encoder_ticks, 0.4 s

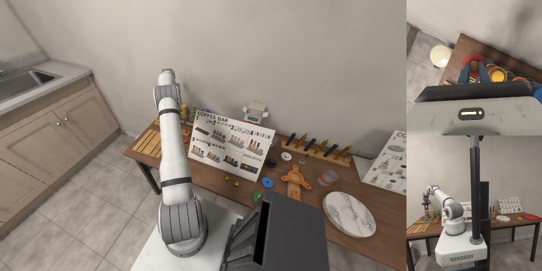R joints 55 62 45 -2 47 6, 535 -685 177, 23 -38 -90, -86 -51 0, 20. Torso joints 476. Base. Head -66 47. Camera -44 77 757, 28 -62 -73, -91 -41 0
2671,2753,2562,2020,2582,2117,20,476,0,0,2048,1299,2582

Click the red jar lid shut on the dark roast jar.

2671,2755,2573,2019,2570,2118,0,476,0,0,2048,1300,2582
